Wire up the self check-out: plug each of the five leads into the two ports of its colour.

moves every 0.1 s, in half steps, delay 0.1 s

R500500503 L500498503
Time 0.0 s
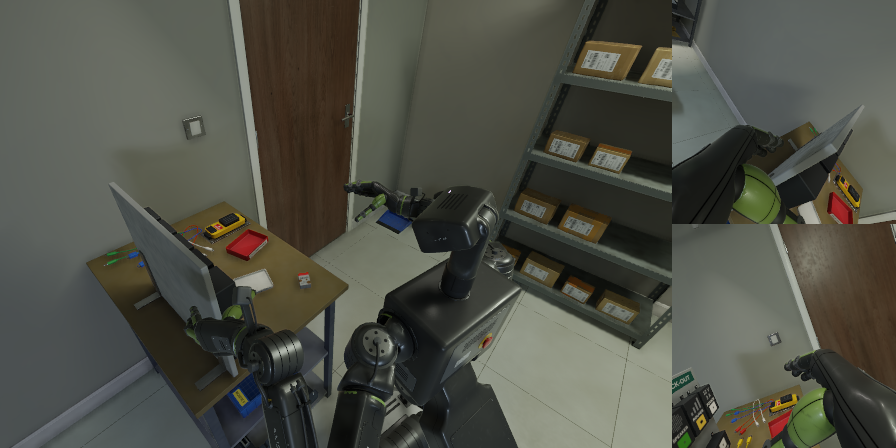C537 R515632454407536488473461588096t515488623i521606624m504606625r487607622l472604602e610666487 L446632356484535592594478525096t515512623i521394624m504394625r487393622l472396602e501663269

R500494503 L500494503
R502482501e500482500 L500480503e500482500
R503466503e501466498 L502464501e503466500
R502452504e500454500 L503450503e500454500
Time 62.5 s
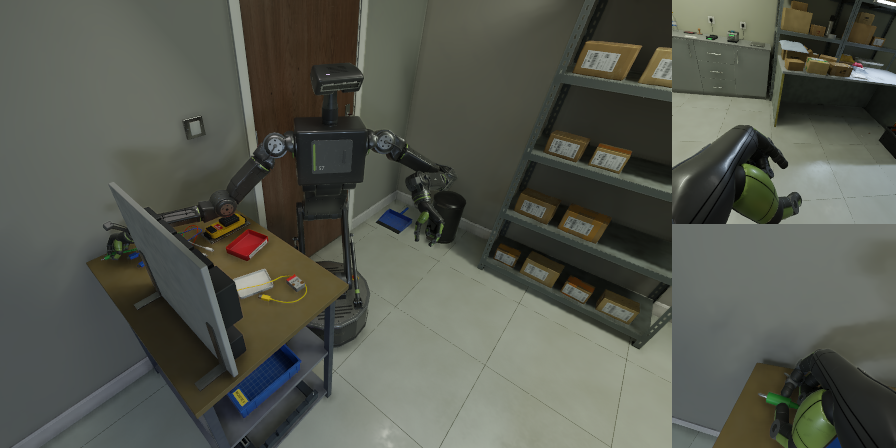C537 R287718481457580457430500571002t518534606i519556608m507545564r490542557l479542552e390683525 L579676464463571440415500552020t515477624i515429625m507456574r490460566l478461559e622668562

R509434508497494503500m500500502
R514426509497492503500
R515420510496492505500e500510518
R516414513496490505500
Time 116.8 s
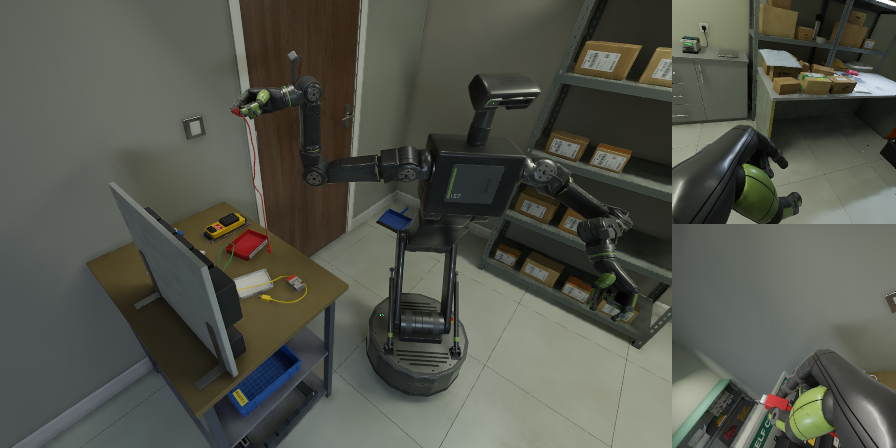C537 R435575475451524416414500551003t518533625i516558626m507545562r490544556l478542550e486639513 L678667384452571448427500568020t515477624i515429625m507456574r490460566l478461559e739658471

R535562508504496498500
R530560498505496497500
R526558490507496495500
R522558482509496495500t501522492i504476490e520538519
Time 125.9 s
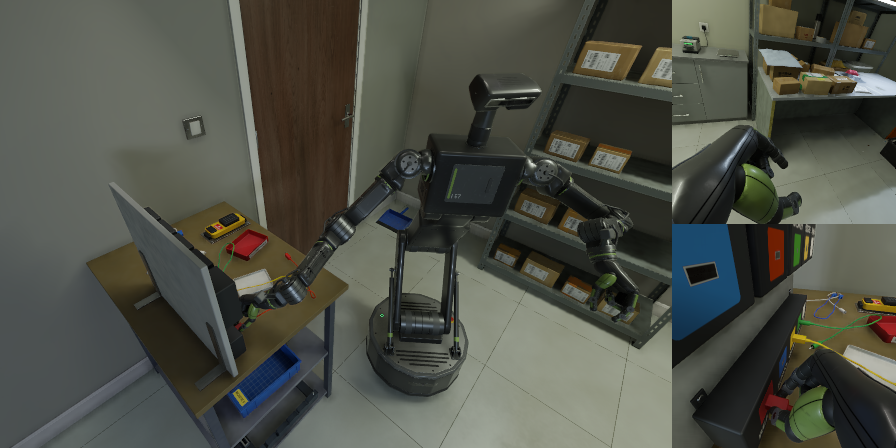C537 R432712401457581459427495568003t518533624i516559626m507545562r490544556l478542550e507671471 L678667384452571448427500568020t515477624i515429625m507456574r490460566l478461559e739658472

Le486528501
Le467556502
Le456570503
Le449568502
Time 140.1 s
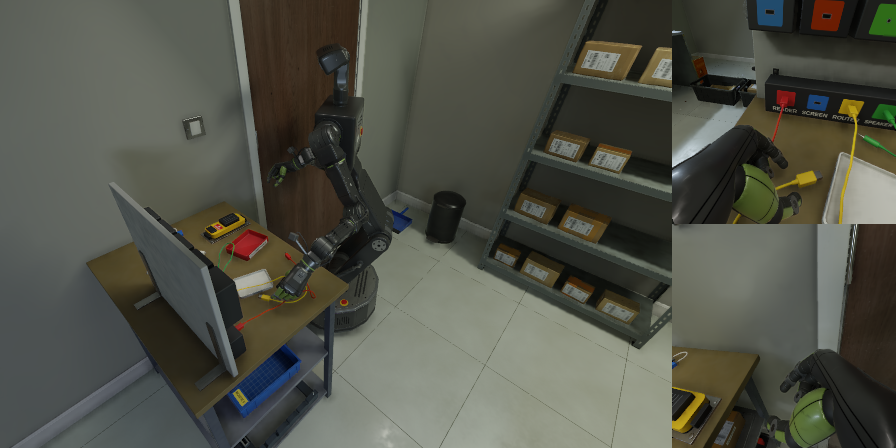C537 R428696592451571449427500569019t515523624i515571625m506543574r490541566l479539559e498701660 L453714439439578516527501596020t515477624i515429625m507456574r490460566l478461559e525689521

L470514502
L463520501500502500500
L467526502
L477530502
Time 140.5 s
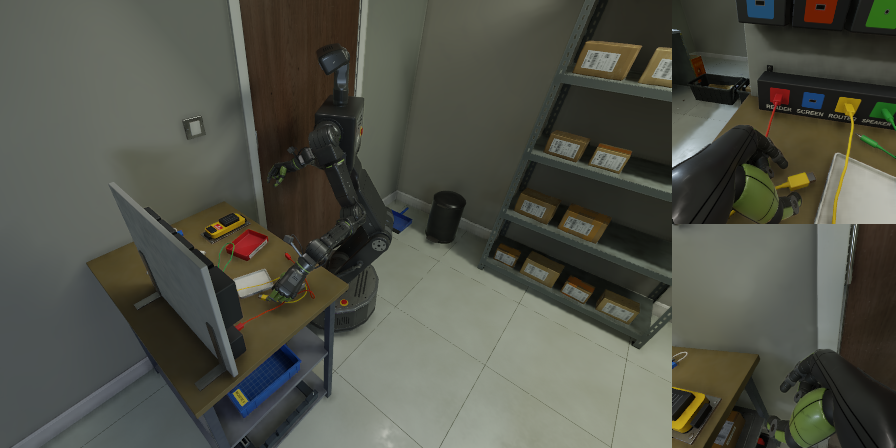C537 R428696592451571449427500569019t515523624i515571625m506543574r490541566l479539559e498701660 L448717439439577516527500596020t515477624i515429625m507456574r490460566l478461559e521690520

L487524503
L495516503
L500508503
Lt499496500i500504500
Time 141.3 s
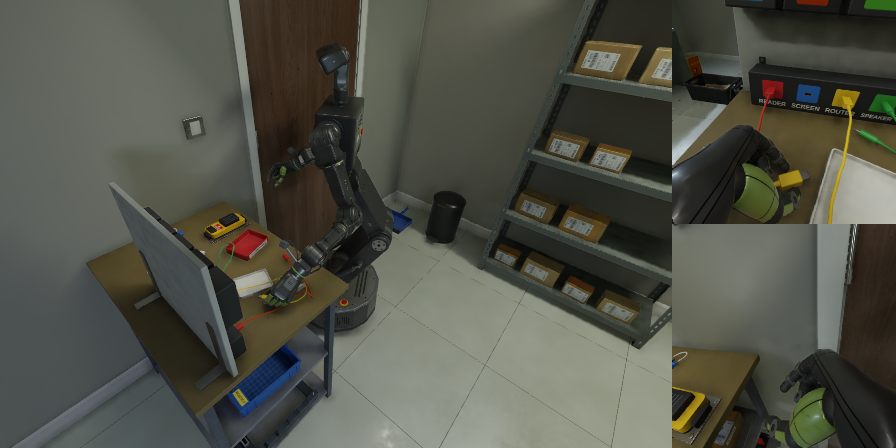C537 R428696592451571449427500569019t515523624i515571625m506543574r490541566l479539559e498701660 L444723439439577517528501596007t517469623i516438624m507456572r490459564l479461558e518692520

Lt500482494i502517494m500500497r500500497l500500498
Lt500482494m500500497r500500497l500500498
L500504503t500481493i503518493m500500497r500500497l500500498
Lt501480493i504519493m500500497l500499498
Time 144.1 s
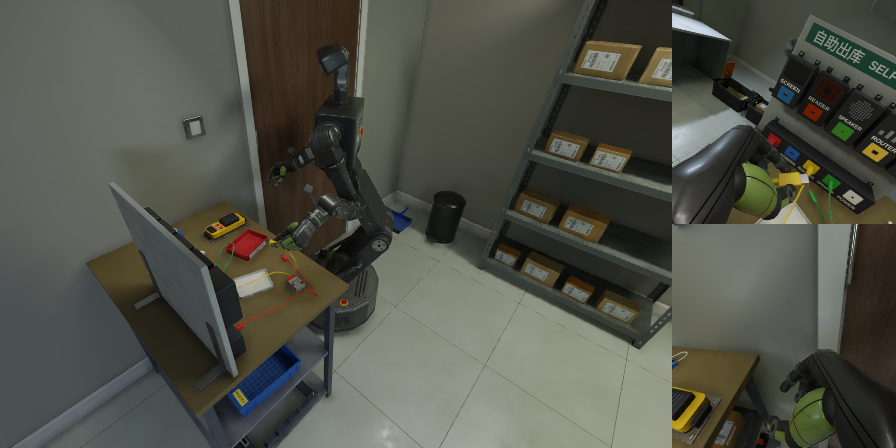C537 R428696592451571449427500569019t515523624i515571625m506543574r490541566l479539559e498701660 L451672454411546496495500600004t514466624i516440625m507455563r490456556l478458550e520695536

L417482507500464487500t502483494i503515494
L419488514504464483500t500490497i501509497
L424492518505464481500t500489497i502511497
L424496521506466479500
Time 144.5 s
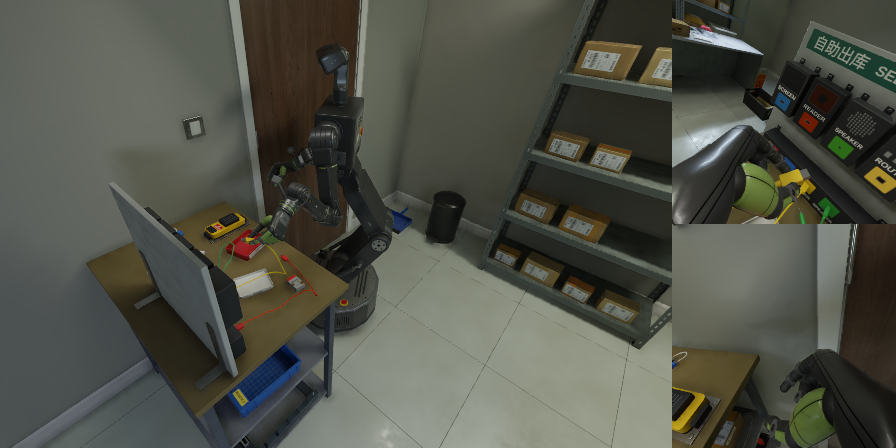C537 R428696592451571449427500569019t515523624i515571625m506543574r490541566l479539559e498701660 L433668453419552474469500595004t517466624i516440625m507455563r490456556l478458550e495700531

L425498522508466478500t500490497i502510497e394484488
L425496522509466479500t500487496i502513496e389476497
L425496522510468482500t500485495i502515494e387470503
L422498519511468483500t500490497i501510497e395462502
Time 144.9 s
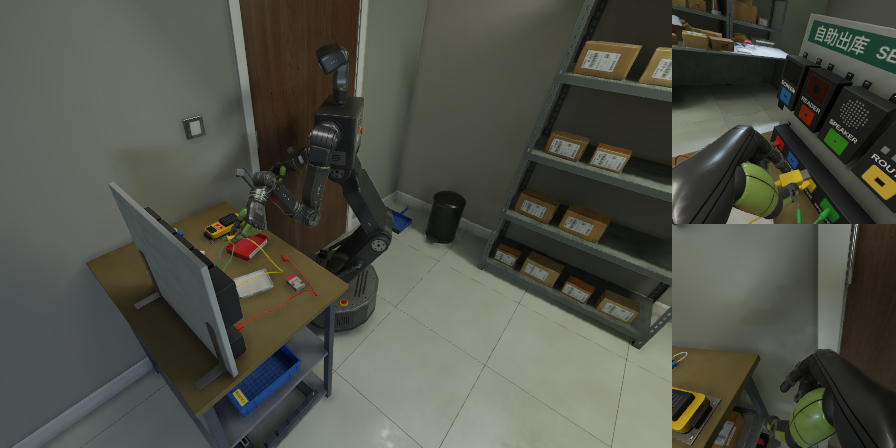C537 R428696592451571449427500569019t515523624i515571625m506543574r490541566l479539559e498700660 L420668456434563460448500586004t517467624i516440625m507455563r490456556l478458550e471697530

L416500509511468483500e389450510
L410502494513470484500t501487496i502512496e386438516
L415506475509480489500t501485495i503515494
L428506459505488494500t500488496i502513495
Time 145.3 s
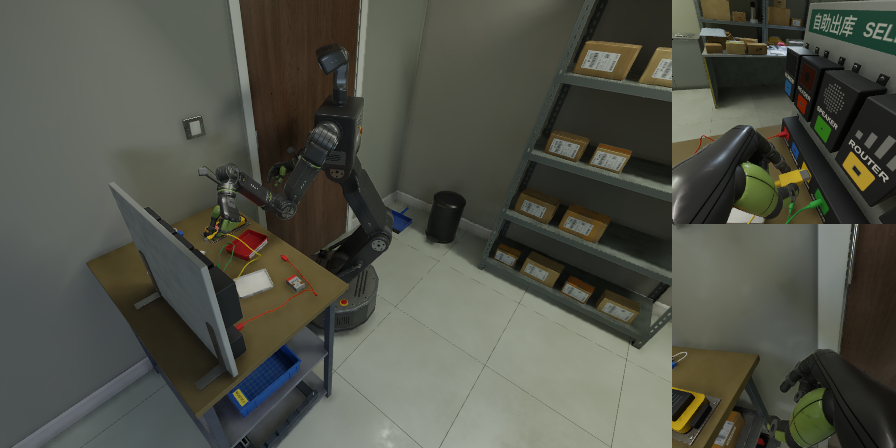C537 R428696592451571449427500569019t515523624i515571625m506543574r490541566l479539559e498701660 L400669457455575452428501569004t516466624i516440625m507455563r490456556l478458550e447687532

L452508461t501485495i503515495
L474504471t501482494i502517494
L490502487t502480492i503520492
L498498499t501487496i502513496
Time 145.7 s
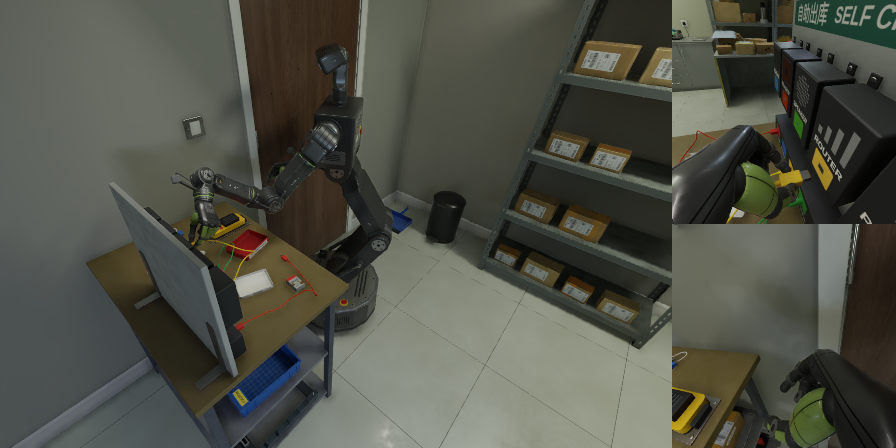C537 R428696592451571449427500569019t515523624i515571625m506543574r490541566l479539559e498701660 L389671449460578451424501565004t516466624i516440625m507455563r490456556l478458550e438679528

Lt501491497i502510497
hold
Lt500491497
Li501511496
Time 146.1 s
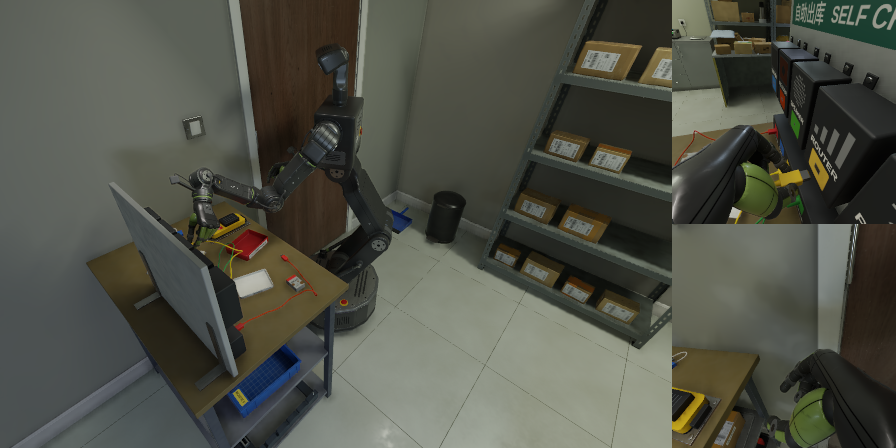C537 R428696592451571449427500569019t515523624i515571625m506543574r490541566l479539559e498701660 L388671449460578451424501565004t516466624i516439625m507455563r490456556l478458550e438678528

L504496501
L507496501
hold
hold
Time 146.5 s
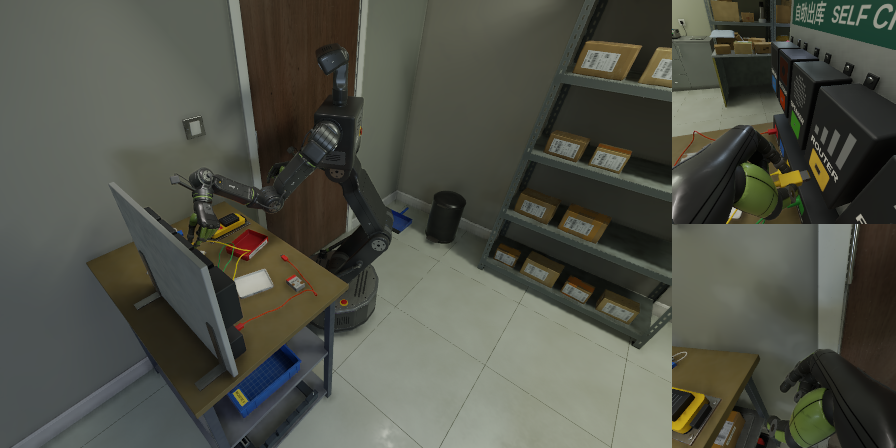C537 R428696592451571449427500569019t515523624i515571625m506543574r490541566l479539559e498701660 L389671449460578452424501565005t515467624i516440625m507455563r490456556l478458550e438679528

hold
hold
hold
L502496501
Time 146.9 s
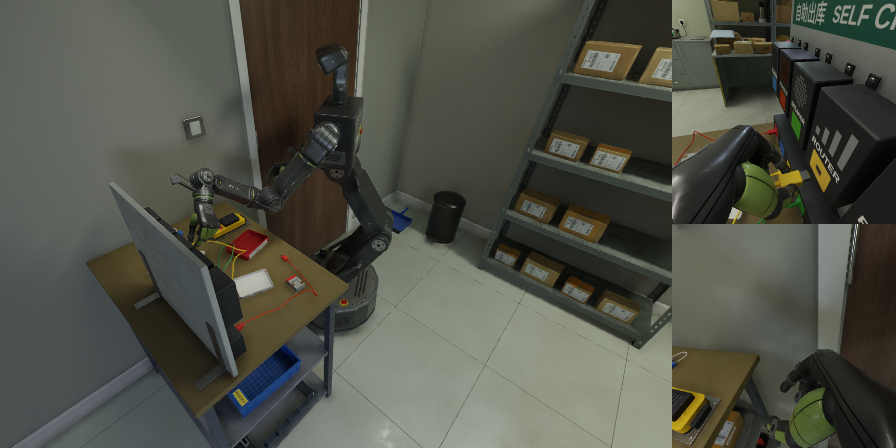C537 R428696592451571449427500569019t515523624i515571625m506543574r490541566l479539559e498701660 L389671448460578452424501565005t515467624i516440625m507455563r490456556l478458550e438679528

L500494497
L498492493
L496492489500502500500
L494492488
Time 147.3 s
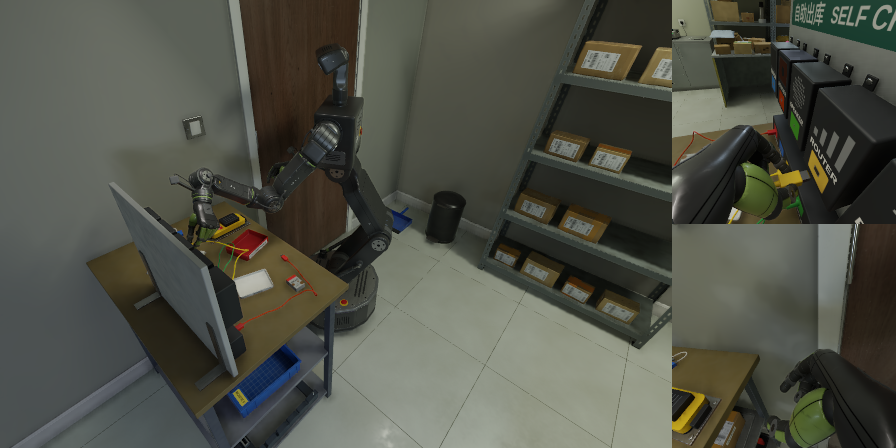C537 R428696592451571449427500569019t515523624i515571625m506543574r490541566l479539559e498701660 L388671448460578452424501565005t515467624i516440625m507455563r490456556l478458550e438678527

L493494489
L495496493
L494496498500496500500
L496496499499494502500
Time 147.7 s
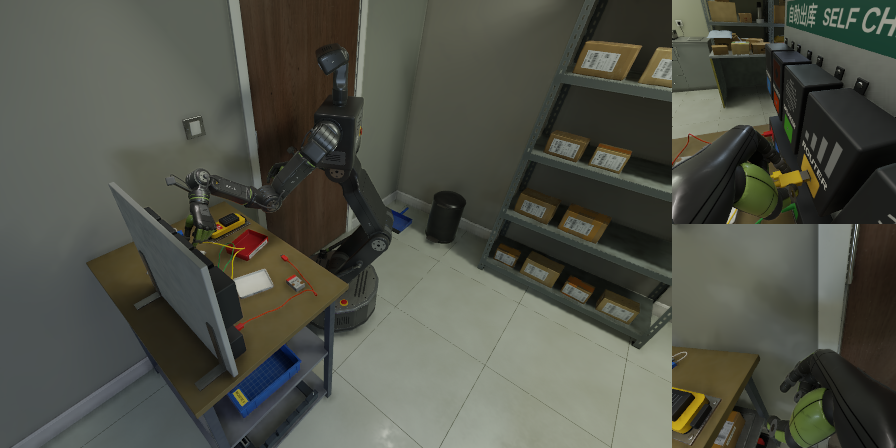C537 R428696592451571449427500569019t515523624i515571625m506543574r490541566l479539559e498701660 L387670445460578452425501566005t515467624i516440625m507455563r490456556l478458550e437676525

L497496500499494502500
Lt501488496i502511496
Lt502486495i503514495
Lt502484495i503516494
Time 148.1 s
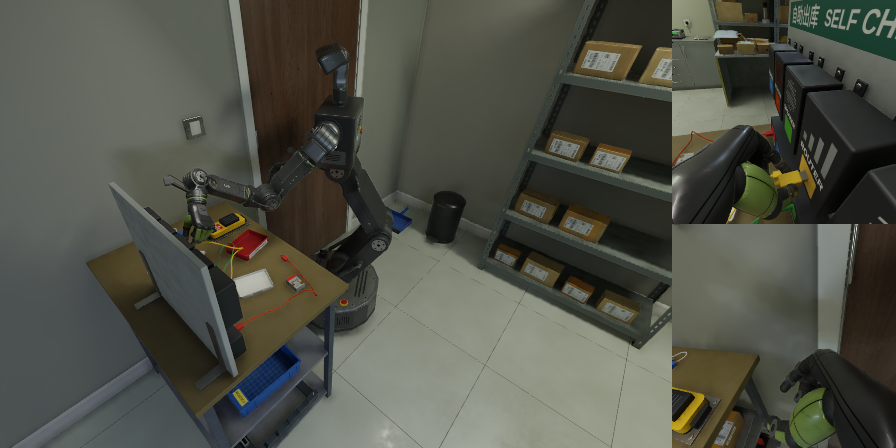C537 R428696592451571449427500569019t515523624i515571625m506543574r490541566l479539559e498701660 L386670445461578450422501563004t515467624i516440625m507455563r490456556l478458550e435675525

Lt502482494i503519493
Lt502481493i503520492
Lt503480492i504521491
Lt503478491i504523490
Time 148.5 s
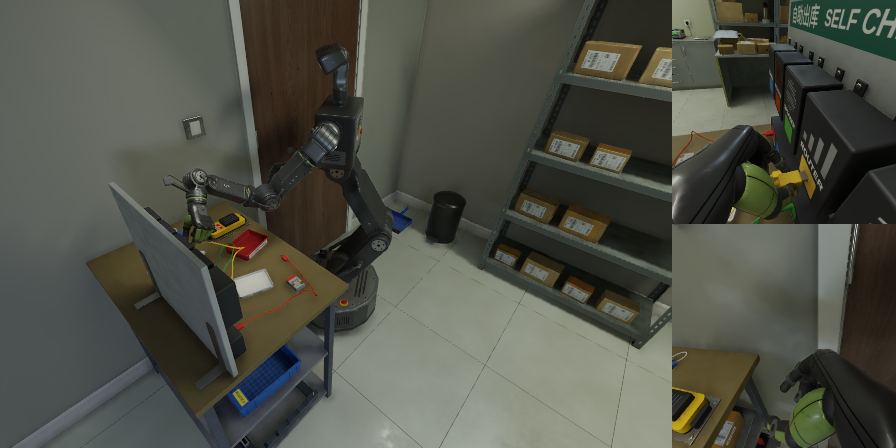C537 R428696592451571449427500569019t515523624i515571625m506543574r490541566l479539559e498700660 L386670445461578450422501563004t515466624i516440625m507455563r490456556l478458550e435675525

Li502524489
L497498497500502500500
L497498497t503481493i504520492
L497496497t503484495i503518494
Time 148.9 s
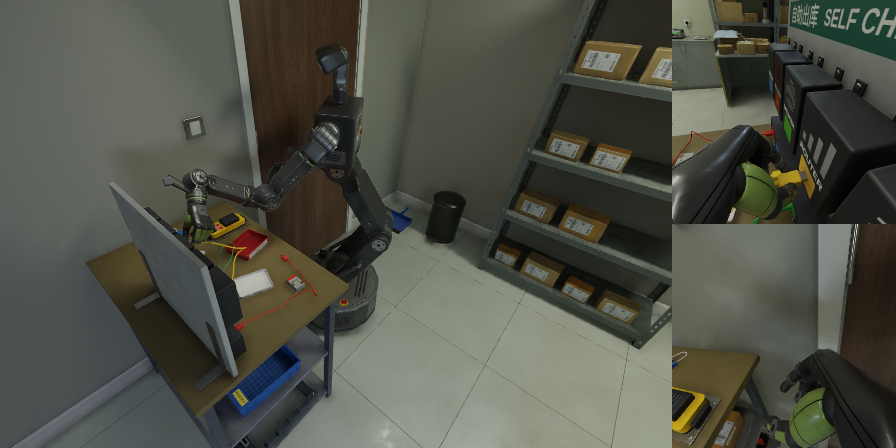C537 R428696592451571449427500569019t515523624i515571625m506543574r490541566l479539559e498700660 L386670445461578450422501563003t515465623i516440625m507455563r490456556l478458550e435675525

L495498496t504482493i504520492
L493498496500498500500t504479492i504523490
L491498498500496500500t504478491i504524489
L490500497t504478492
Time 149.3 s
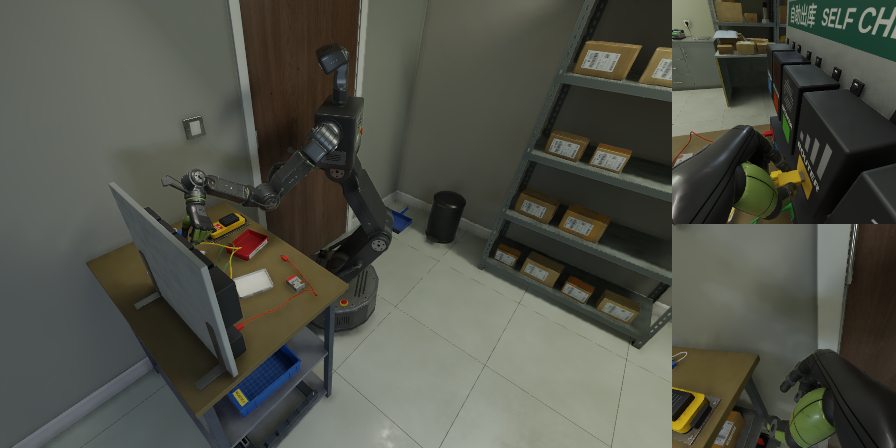C537 R428696592451571449427500569019t515523624i515571625m506543574r490541566l479539559e498701660 L385670444461578450422501563003t515465623i517439625m507455563r490456556l478458550e435674525

L490500497499498502500
hold
hold
hold
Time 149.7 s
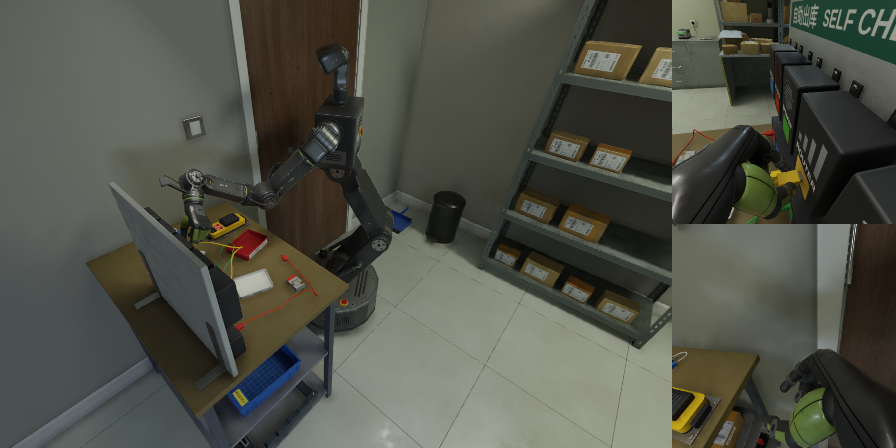C537 R428696592451571449427500569019t515523624i515571625m506543574r490541566l479539559e498700660 L384670444463578449420501560003t514464623i516439625m507455563r490456556l478458550e434672524

hold
hold
L488502496500498500500
L484502495t506480492i504524490
hold
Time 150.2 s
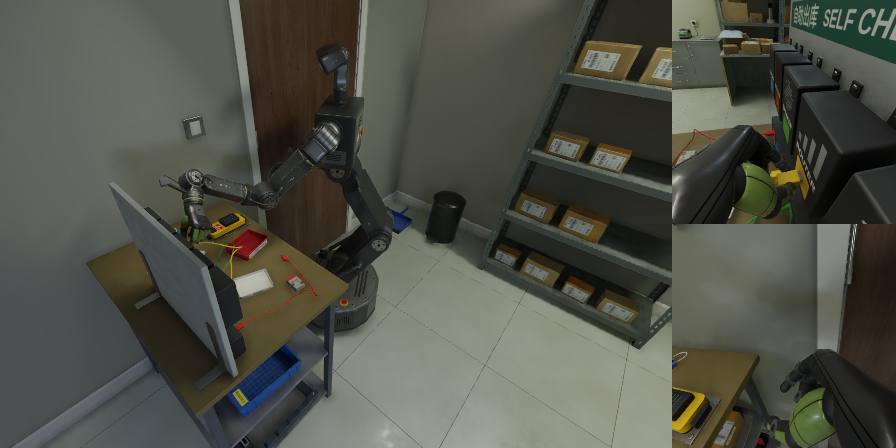C537 R428696592451571449427500569019t515523624i515571625m506543574r490541566l479539559e498700660 L384670444463578449420501560002t513464623i516439625m507455563r490456556l478458550e433672524

L488502496499500502500
hold
hold
L494500498500506500500
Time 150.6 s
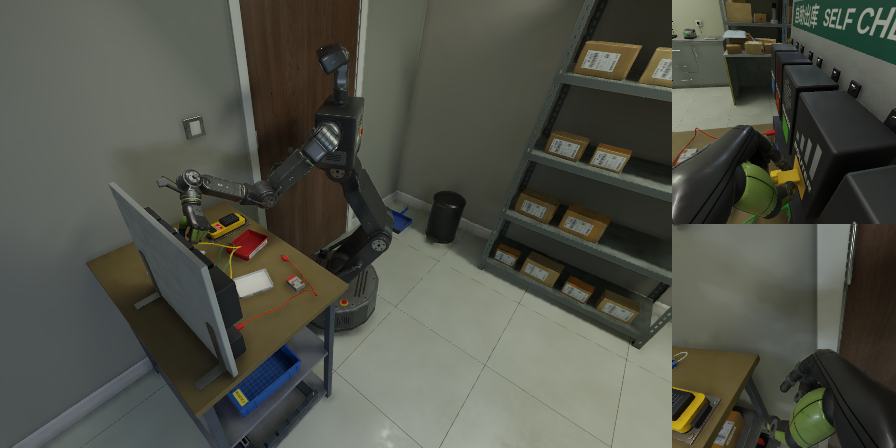C537 R428696592451571449427500569019t515523624i515571625m506543574r490541566l479539559e498700660 L383670443464578448419501558002t514463623i517438625m507455563r490456556l478458550e432671524

L500498497500508500500
L503498500500510500500
L506498502499508502500t506481493i503526489
L504498501
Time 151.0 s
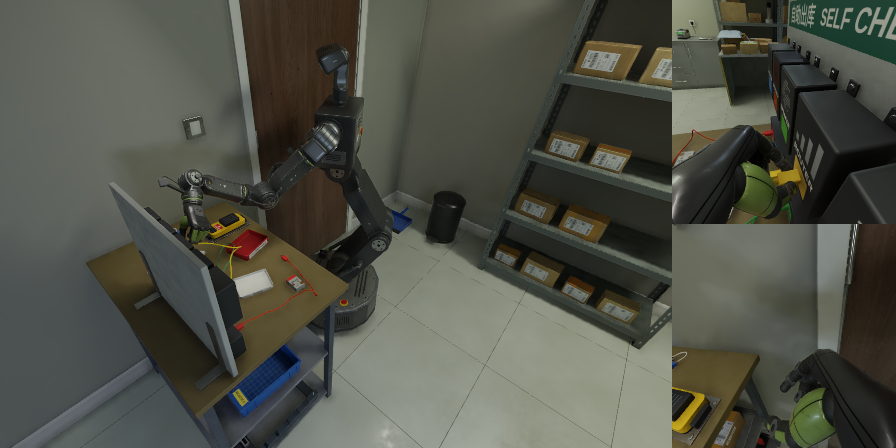C537 R428696592451571449427500569019t515523624i515571625m506543574r490541566l479539559e498700660 L384670443462578450421501561002t515464623i517438625m507455563r490456556l478458550e434672524

hold
Lt504479491
hold
Lt503483494i502518493
Lt501494498i500506498
Lt500501500i500499500
Lt501503500i501497500
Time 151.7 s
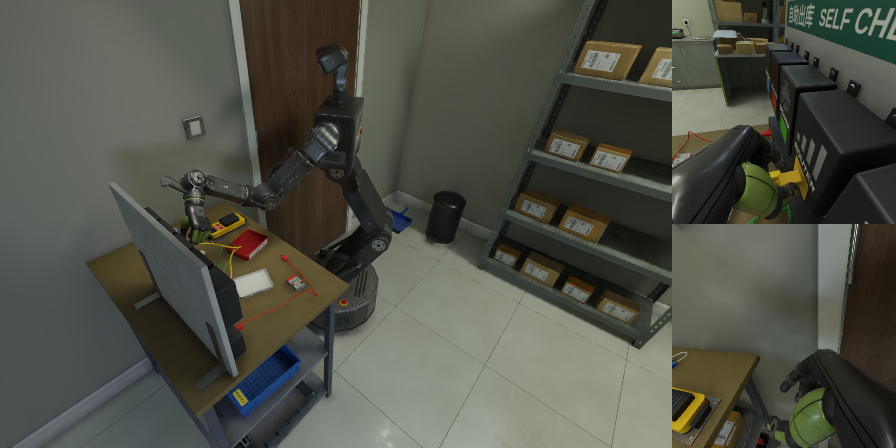C537 R428696592451571449427500569019t515523624i515571625m506543574r490541566l479539559e498700660 L384670443461577450422501563003t516466624i516440625m507455563r490456556l478458550e434673524

Lt501505500i501495500
Lt500508500i500494500m500501505r500502504l501502503
Lt499506500i499496500m500501506r500503506l501503505
Lt499503501m499500506r500501504l501502506
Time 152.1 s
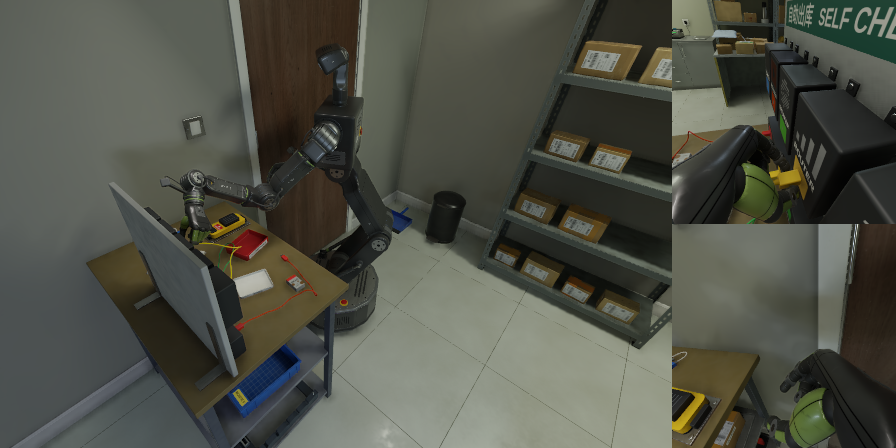C537 R428696592451571449427500569019t515523624i515571625m506543574r490541566l479539559e498701660 L384670443461577450422501563012t516471624i517434625m507455564r490457556l478458551e434673524

Li499500500m499500506r500501506l500501504
L503496503m500500502r500501505l500500504
Lm500500502r500502503l501501502
Lm500500502r500500502l501500502
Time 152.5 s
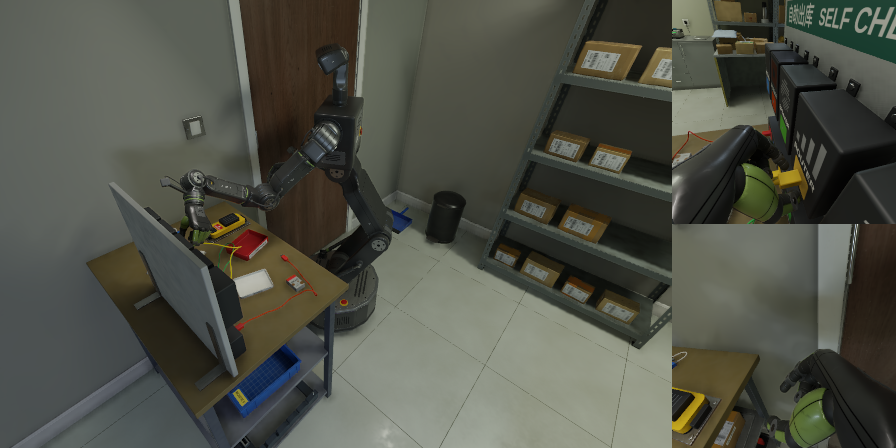C537 R428696592451571449427500569019t515523624i515571625m506543574r490541566l479539559e498701660 L384670443461577450422501563015t515474625i516432625m506456571r490460564l478461558e434673524

L503494503m500500503
L509486508l500500501
L513476516
L520466529500502500500m500500501
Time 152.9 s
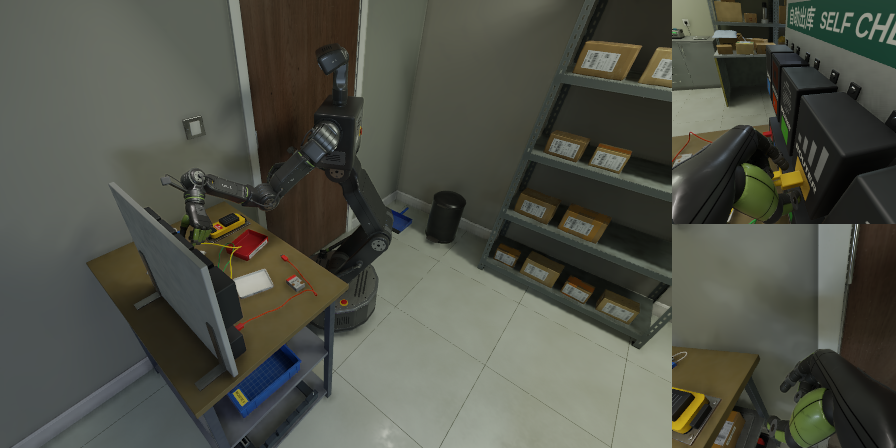C537 R428696592451571449427500569019t515523624i515571625m506543574r490541566l479539559e498701660 L385669444461577450422501563015t515474625i515432625m506456573r490460566l479461559e434674525

L526458541500506500500
L523472555500514500500
L517492565500522500500
L511510576500528500500e535544533
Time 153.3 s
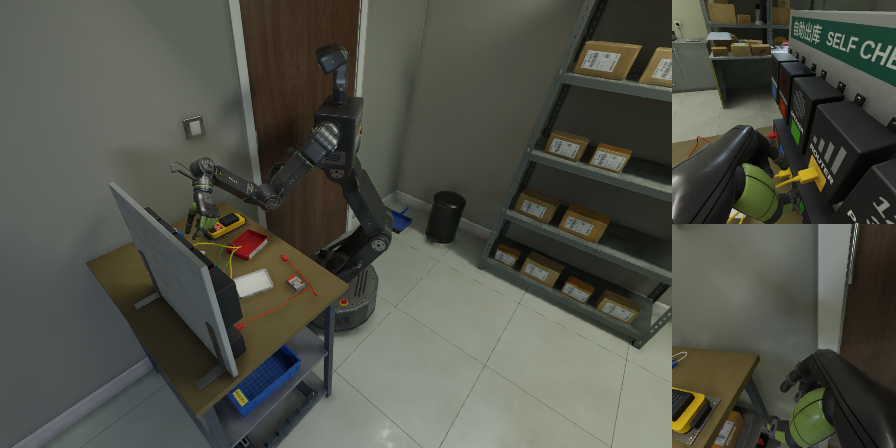C537 R428696592451571449427500569019t515523624i515571625m506543574r490541566l479539559e498700660 L389663454457577453427501569015t515474625i515432625m506456574r490460566l479461560e435676528

L509518584500534500500
L506524588501538498500
L506524588501538498500
L506524588502538501500
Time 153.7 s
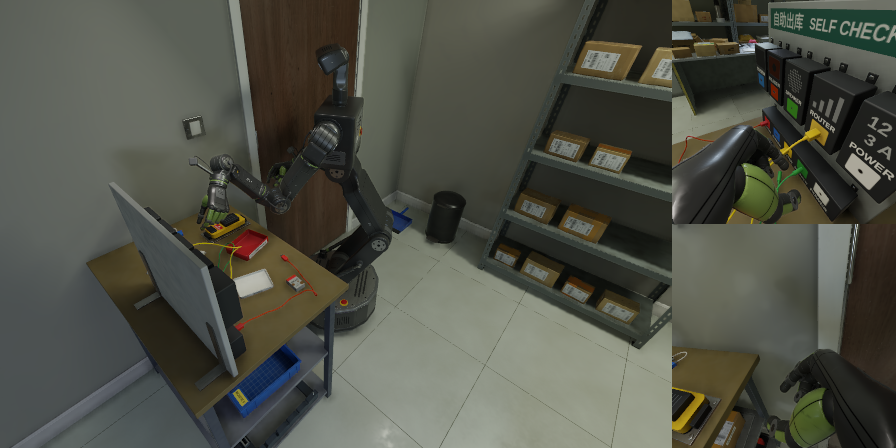C537 R428696592451571449427500569019t515523624i515571625m506543574r490541566l479539559e498701660 L389667472447578466447501585015t515474625i515432625m506456574r490460566l479461560e444686537

L506526588502538501500e555536537
L503526582500538500500e554530529
L498526578500538500500e551526526
L492524573502536501500e547522512
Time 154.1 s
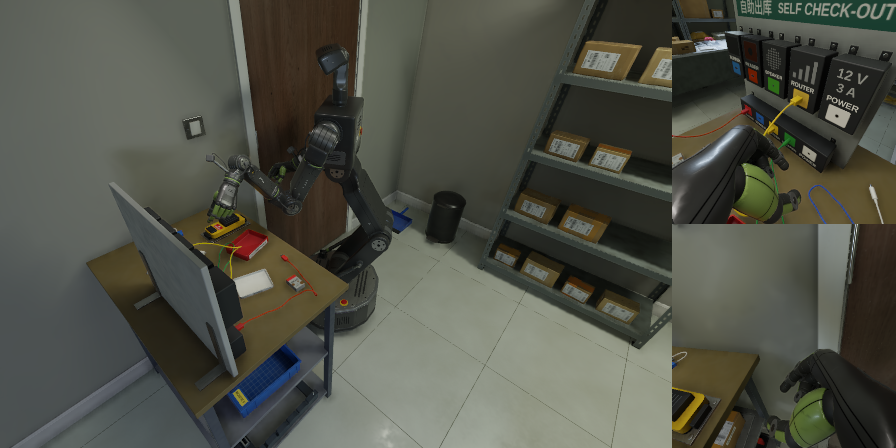C537 R428696592451571449427500569019t515523624i515571625m506543574r490541566l479539559e498701660 L390673491440578482473501596015t515474625i515432625m506456574r490460566l479461560e455694546

L485524565503536500500e548518482
L477524556500538500500e547514455
L472524550500538500500e541508440
L466524545500538500500e533502431
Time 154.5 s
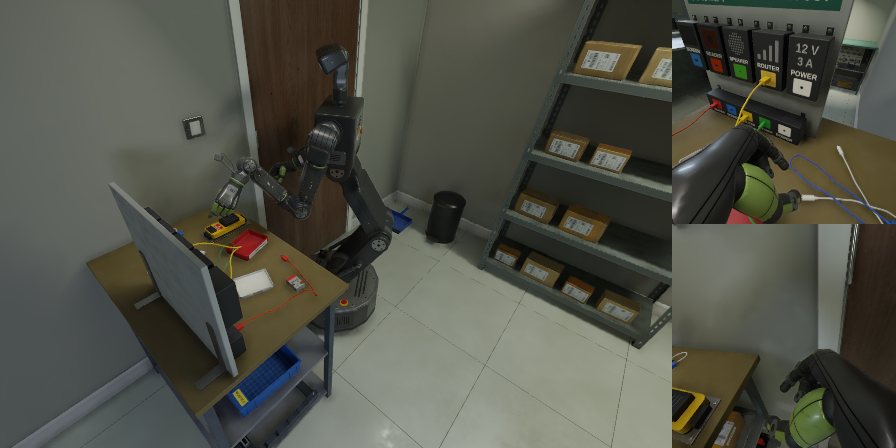C537 R428696592451571449427500569019t515523624i515571625m506543574r490541566l479539559e498700660 L385679505438578499500501600015t515474625i515432625m506456574r490460566l479461560e466698543

L460524540503538500500e521498442
L454524535503538500500
L449524528500538500500
L443524523500538500500
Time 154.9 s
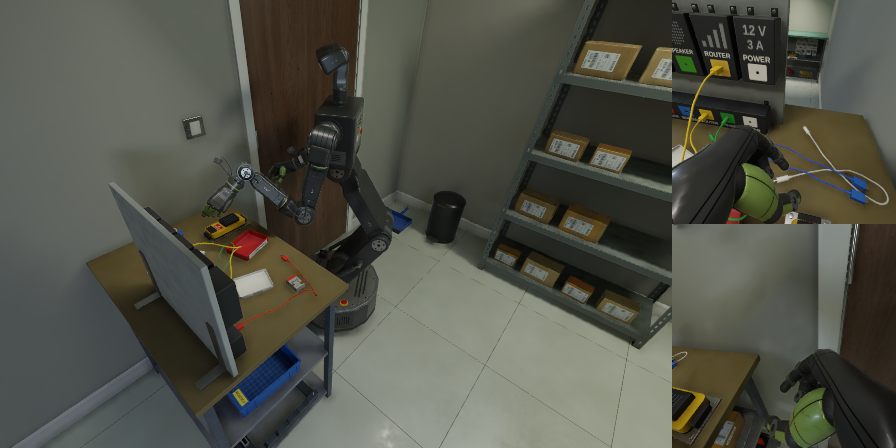C537 R428696592451571449427500569019t515523624i515571625m506543574r490541566l479539559e498701660 L378684513440579515525500597015t515474625i515432625m506456574r490460566l479461560e470698532

L439524518502538501500
L436524512502538501500
L431522508500538500500
L429522512500538500500
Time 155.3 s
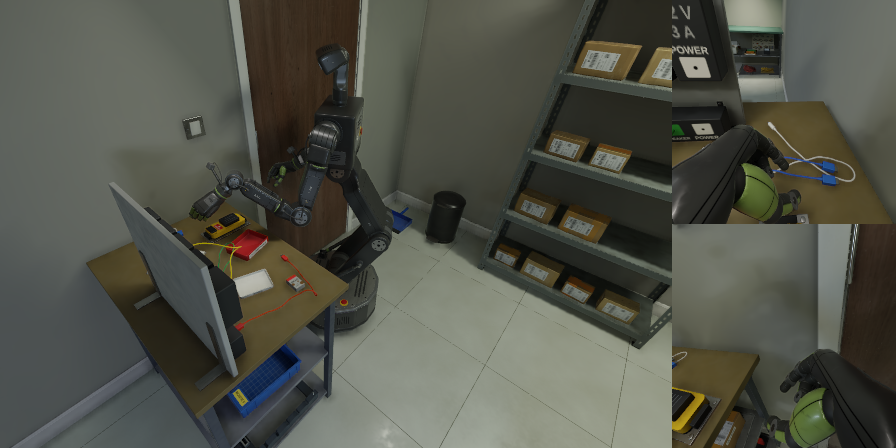C537 R428696592451571449427500569019t515523624i515571625m506543574r490541566l479539559e498701660 L363691518448579534554499584015t515474625i515432625m506456574r490460566l479461560e467696527

L429526512502538501500
L431536511500538503500
L436548509499536502500
L454564506499526502500
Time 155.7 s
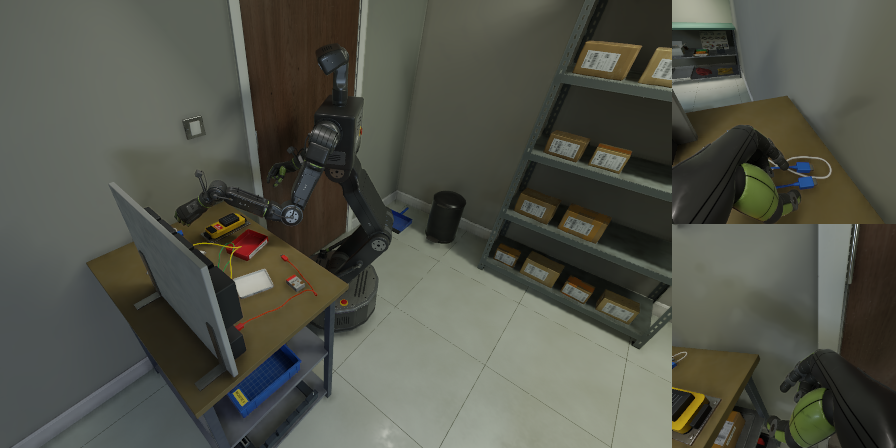C537 R428696592451571449427500569019t515523624i515571625m506543574r490541566l479539559e498701660 L350698521459579546573499568015t515474625i515432625m506456574r490460566l479461560e459690521

L472572503499514502500
L489558501500506500500
L499536502
L502514501
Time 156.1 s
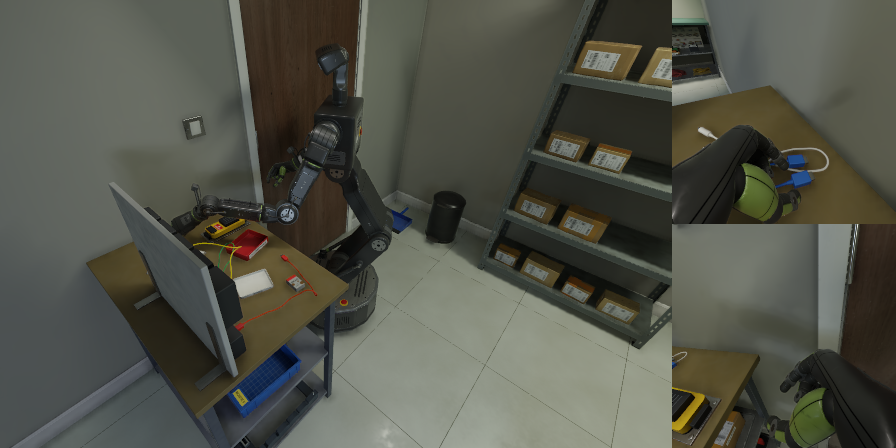C537 R428696592451571449427500569019t515523624i515571625m506543574r490541566l479539559e498701660 L343712522465579551582498558015t515474625i515432625m506456574r490460566l479461560e455688520

hold
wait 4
L500496500
hold
hold
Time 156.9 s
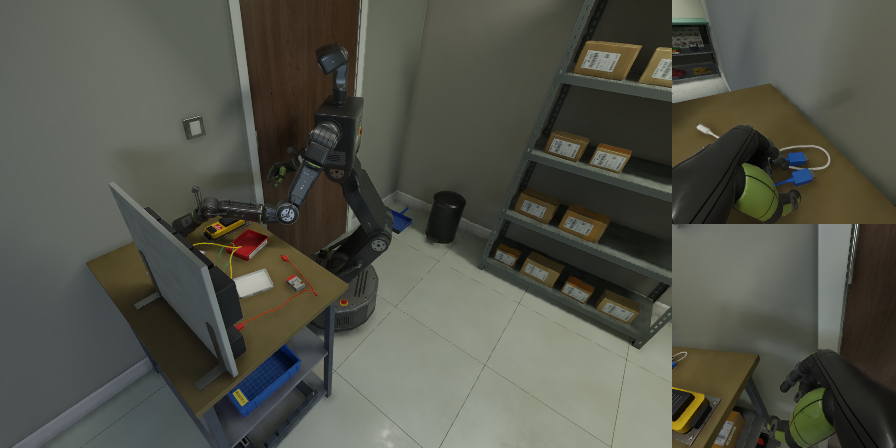C537 R428696592451571449427500569019t515523624i515571625m506543574r490541566l479539559e498701660 L343714522465579551581499558015t515474625i515432625m506456574r490460566l479461560e455688521

hold
L498504499500500503500
L495514496499502504500
L493526496499504504500
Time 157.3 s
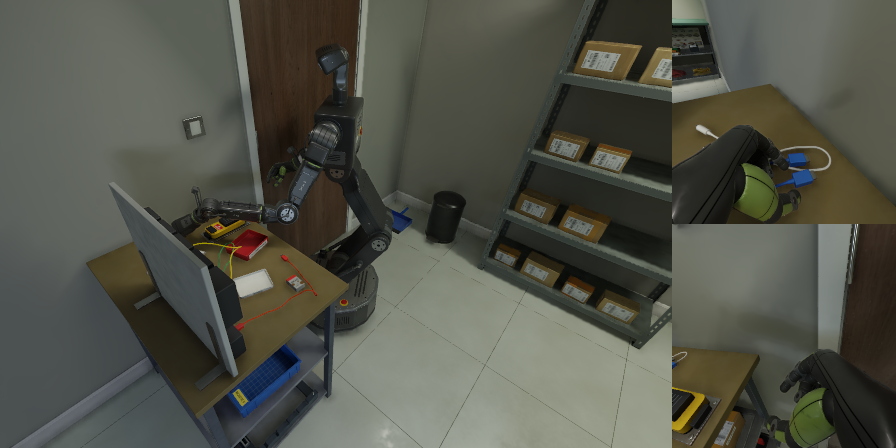C537 R428696592451571449427500569019t515523624i515571625m506543574r490541566l479539559e498701660 L342715521464578551582499558015t515474625i515432625m506456574r490460566l479461560e455688521

L490532497
L490530502500500503500
L495520509
L496510515
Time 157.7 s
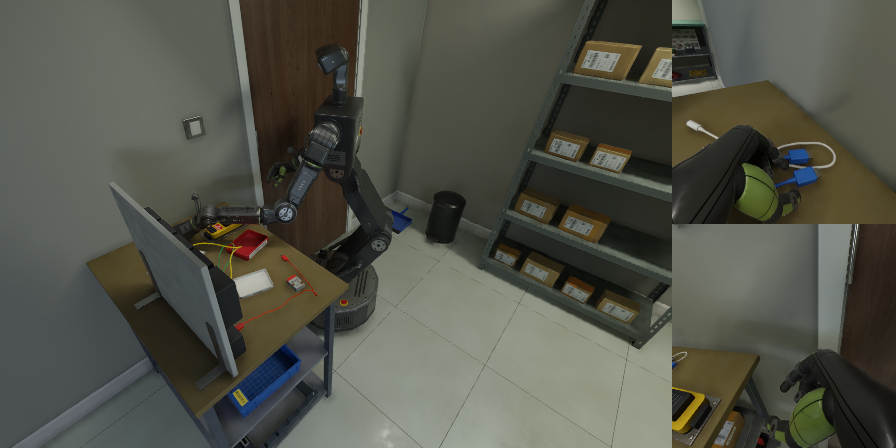C537 R428696592451571449427500569019t515523624i515571625m506543574r490541566l479539559e498701660 L340722521464578551582501557015t515474625i515432625m506456574r490460566l479461560e453687521

L492502516
L492500516
L495500516
L497500510t499501500
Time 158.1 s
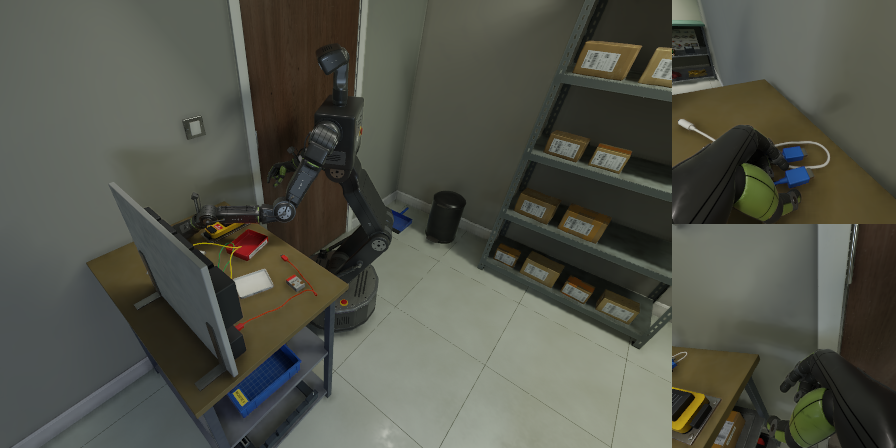C537 R428696592451571449427500569019t515523624i515571625m506543574r490541566l479539559e498701660 L338722524463578551582501557015t516474625i515432625m506456574r490460566l479461560e452687523

hold
hold
hold
L500504500500502500500
L500508497t499495500i500504500
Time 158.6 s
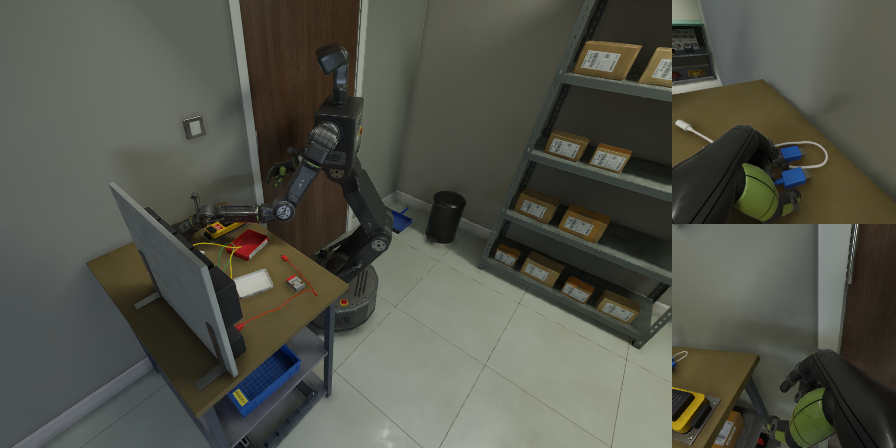C537 R428696592451571449427500569019t515523624i515571625m506543574r490541566l479539559e498701660 L337722524464578551582501557015t516474624i515432625m506456574r490460566l479461560e451687524

L501508498
L502508501500500500500i500504500
L502508501t498494499i500505500
Lt498494499
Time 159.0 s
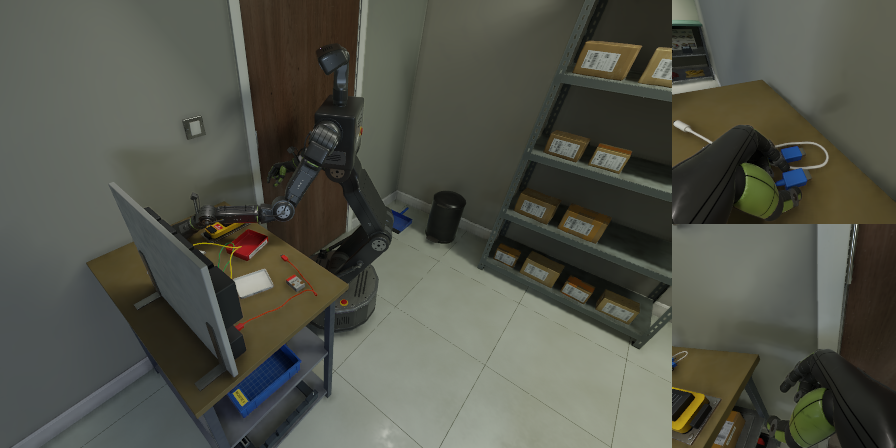C537 R428696592451571449427500569019t515523624i515571625m506543574r490541566l479539559e498701660 L337723524463577552583502556010t517471625i516435625m506456574r490460566l479461560e450687523

L503508503i500505500
Li500505499
Lt499485496i502515495m500500498r500500498l500499498
Lt501476491i504524490m500500497r500500497l501500497
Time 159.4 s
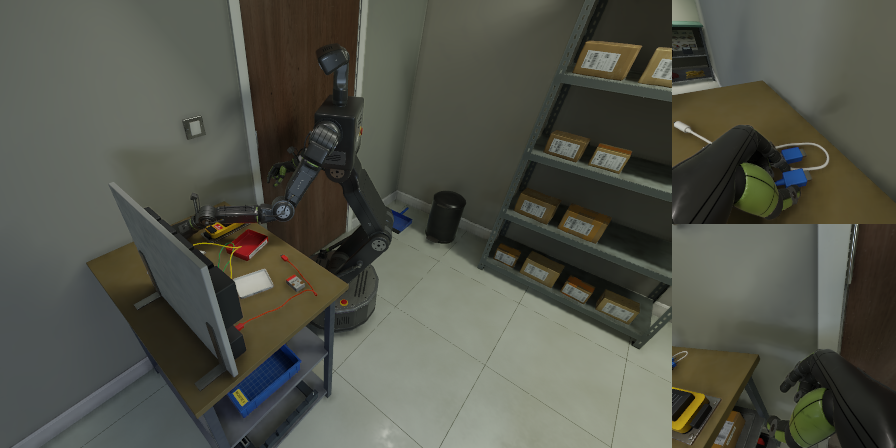C537 R428696592451571449427500569019t515523624i515571625m506543574r490541566l479539559e498701660 L337723524463577552583502556007t517469625i516438626m506456574r490460566l479461560e450687523

Lt501473490i504526489m500500497l501500497
Lm500500497r500500497l501499497
Lm500500497r500500497l501500498
Lm500500497l500500498
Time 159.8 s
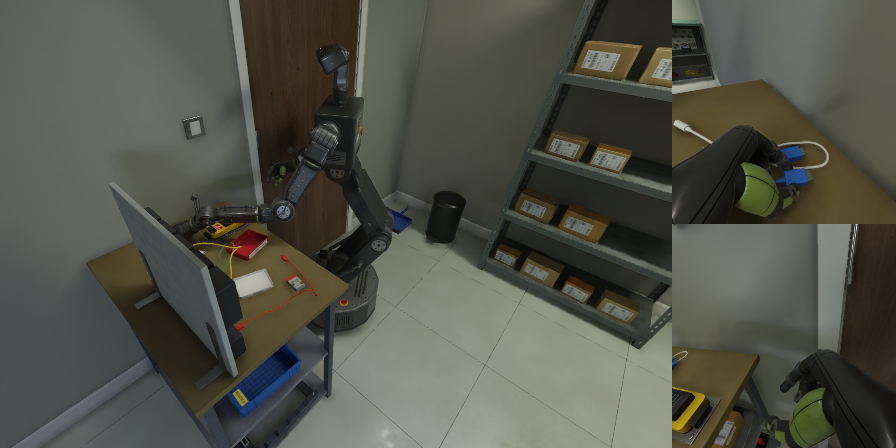C537 R428696592451571449427500569019t515523624i515571625m506543574r490541566l479539559e498701660 L337723524463577552583501556005t518467624i520439626m506456571r490460563l479461556e450687523

Lt500475490m500500497r500500497l500500498
hold
Lm500500497r500499497l500499498
hold
Lm500500497r500499498l500499498
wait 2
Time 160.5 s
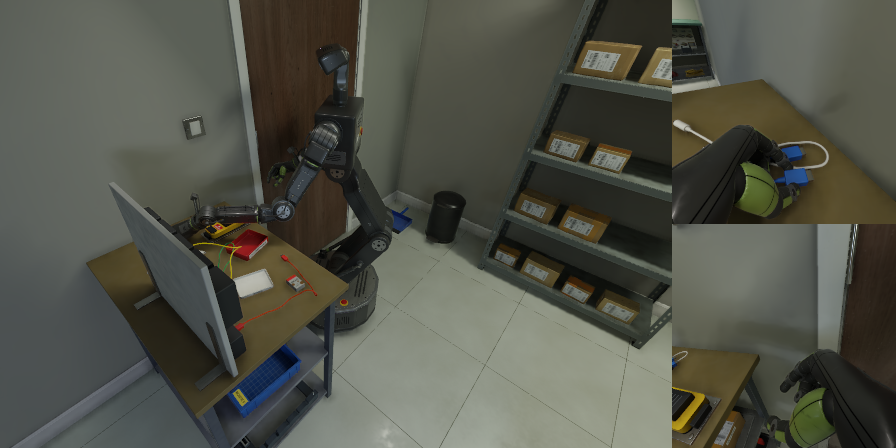C537 R428696592451571449427500569019t515523624i515571625m506543574r490541566l479539559e498701660 L337723524464577552583501556005t518467624i520439626m507456565r490459558l479459552e450686523

L502496501t501475490m500499499r499499499l500499499
L503484500500500500500
L503472500
L502464501t503482494i499520493r500499499
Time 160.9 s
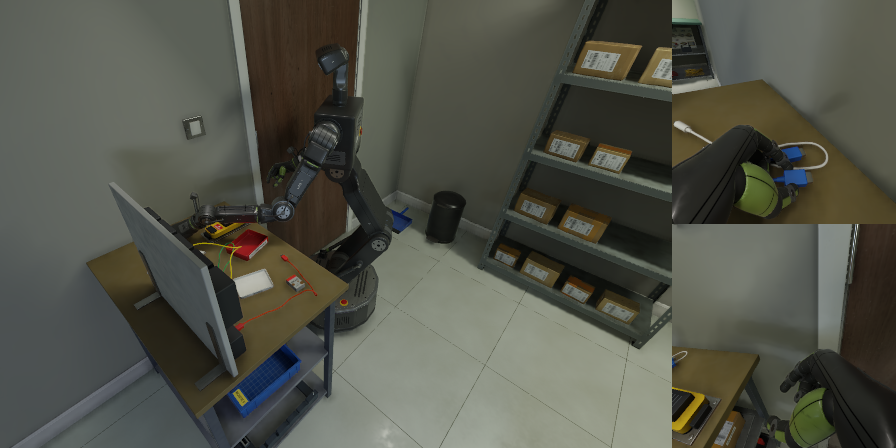C537 R428696592451571449427500569019t515523624i515571625m506543574r490541566l479539559e498701660 L337722524464577552583501556005t516467624i520439626m506455563r490458556l478458551e451687523

L504456501t503489497i497513496
L503446500502500501500t504489497
L504440498503500503500r500499500
L504434498505500504500t502488496
